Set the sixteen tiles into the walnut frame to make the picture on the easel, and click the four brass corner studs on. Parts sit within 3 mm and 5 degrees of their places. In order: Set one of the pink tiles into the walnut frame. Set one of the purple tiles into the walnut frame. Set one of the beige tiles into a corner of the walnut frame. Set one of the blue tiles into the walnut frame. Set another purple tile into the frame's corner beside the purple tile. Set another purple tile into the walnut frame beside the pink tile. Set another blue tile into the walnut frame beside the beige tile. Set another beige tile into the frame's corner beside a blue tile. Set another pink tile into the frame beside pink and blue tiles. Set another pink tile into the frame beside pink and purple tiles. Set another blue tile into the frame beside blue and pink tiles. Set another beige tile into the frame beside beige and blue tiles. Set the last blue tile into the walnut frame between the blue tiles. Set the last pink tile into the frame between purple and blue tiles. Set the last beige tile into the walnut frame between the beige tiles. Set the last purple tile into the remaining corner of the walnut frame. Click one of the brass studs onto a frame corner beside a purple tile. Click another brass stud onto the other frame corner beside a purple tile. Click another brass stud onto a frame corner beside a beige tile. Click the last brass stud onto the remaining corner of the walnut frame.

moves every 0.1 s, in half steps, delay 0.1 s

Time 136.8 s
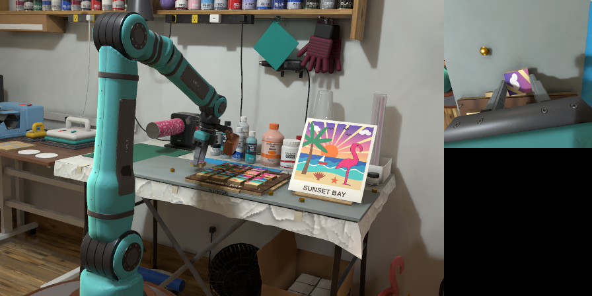C511 R480595678480598507532500595047

R567474485500412500500
R586486481500394500500
R599494478500382500500
R606496477500378500500
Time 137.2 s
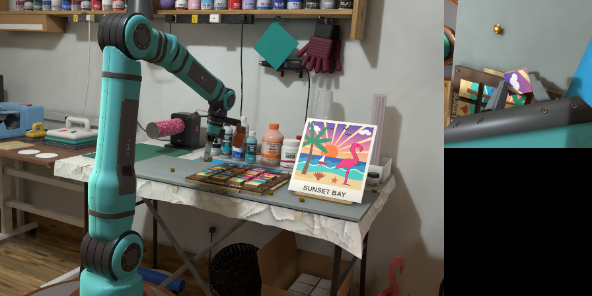C511 R488590676479598498492500600047

R608498475500376500500
R609498474500376500500
R611498474500376500500
R611498474500376498500
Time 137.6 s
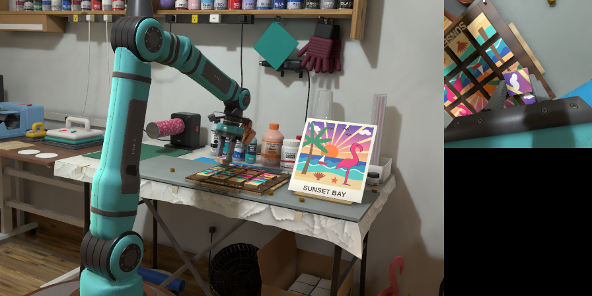C511 R506590672485598486431500572047

R610496476500374498500
R611496474500374498500
R610496476500374500500
R611498474500376500500
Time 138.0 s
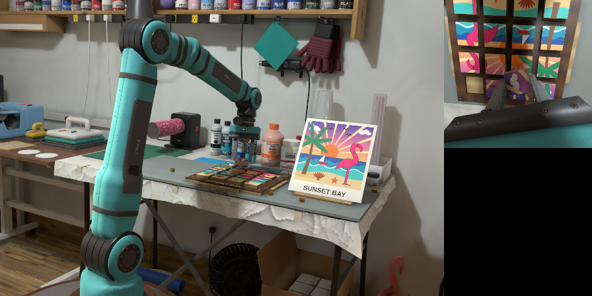C511 R523589668497598480401500512047

R608500475498376500500
R604502475500378498500
R591510480500386498500
R576516482500398498500
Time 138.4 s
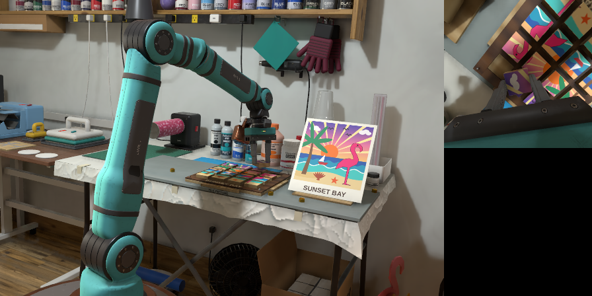C511 R540590665510598483415499447047

R552520487500424498500
R533520491500452498500
R515516495500476498500
R505510497
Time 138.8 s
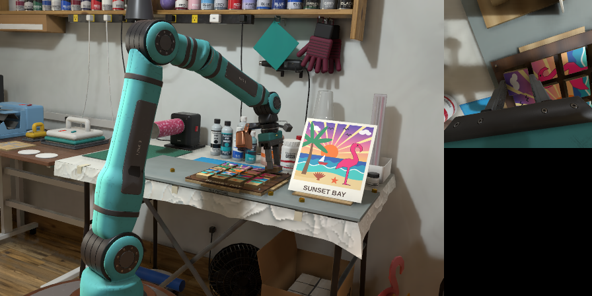C511 R551593662517598490449500414047

R500506498
hold
hold
hold
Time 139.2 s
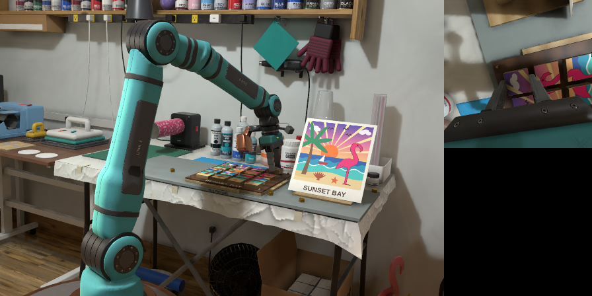C511 R551595662518598491453500412047

hold
R498504500
R498510500
R498516500
R498518500
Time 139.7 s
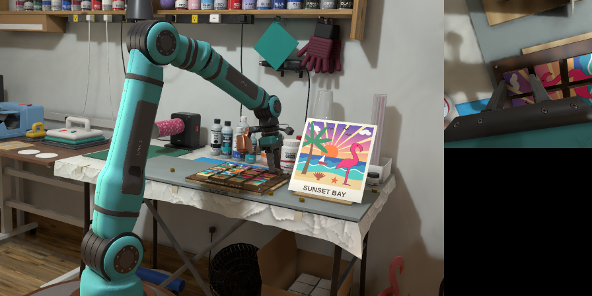C511 R551596662518598491453500412047

R498514500
R500508500500498500510
R500502498500498500505
hold
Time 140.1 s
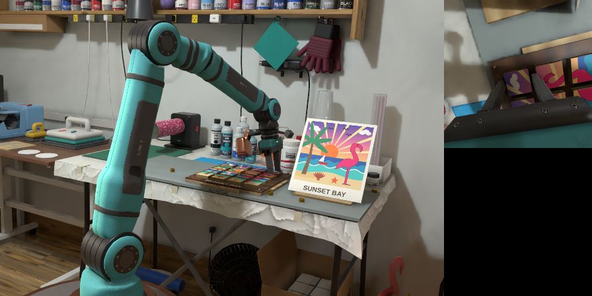C511 R551598662518598490453500412057

hold
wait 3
R498480500
R498464498
R497452493
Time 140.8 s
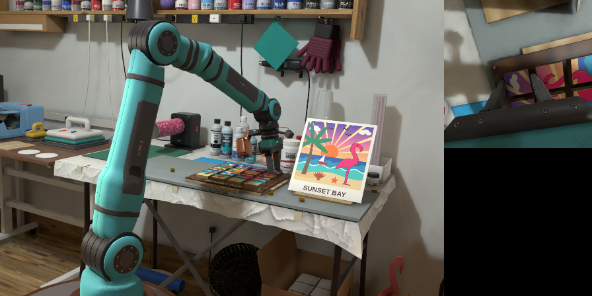C511 R551598662518598490453500412052

R498452483500498500500
R493464459500494500500
R489476430500490500478
R486488392498484498500
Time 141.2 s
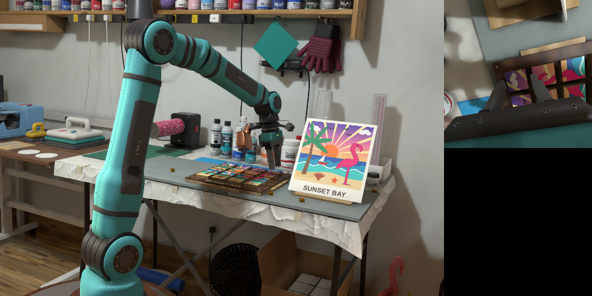C511 R551591660518598491454500411052

R484492363498482498500
R487496341498480498500
R494498330498478498500
R509498328498478498500
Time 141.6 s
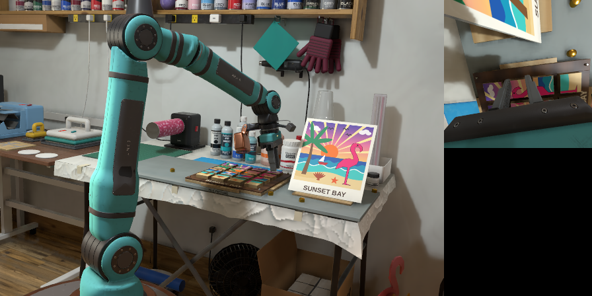C511 R549590641520598492463500407030

R527500330498478498500
R551502339498478498500
R570506354498480498500
R581512381498482498500
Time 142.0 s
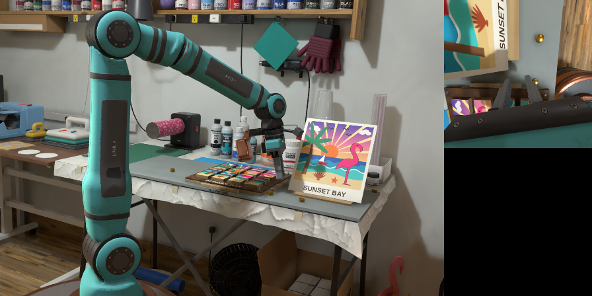C511 R552590614522597495475501403030

R579518407497484497500
R559522440498488498500
R539522464498492498500
R521516482
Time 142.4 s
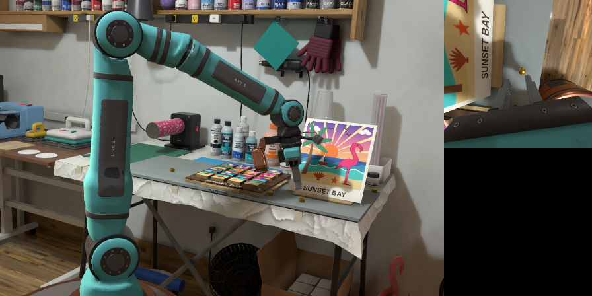C511 R564593598523597497484501401030

R510512492
hold
R500502500
hold
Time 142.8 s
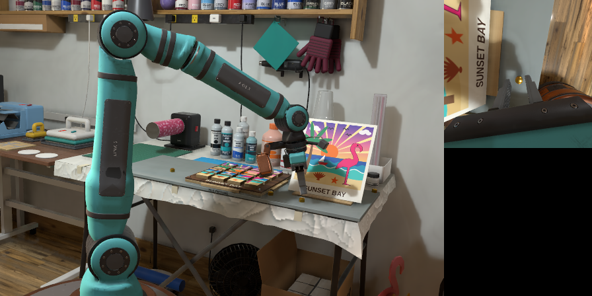C511 R566596595524597497486500401030

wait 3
R498498502
hold
hold
R496512499
R496524499
R496532499
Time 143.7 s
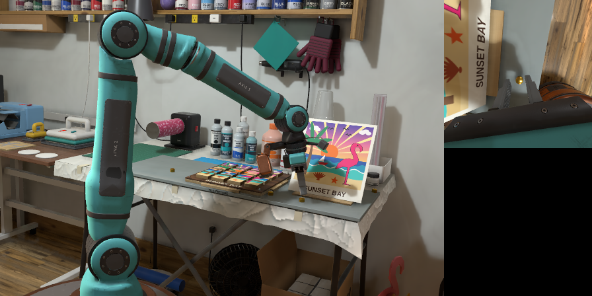C511 R566596596524597497486500401030

R496530499
R496520499
R498510500500500500492
hold
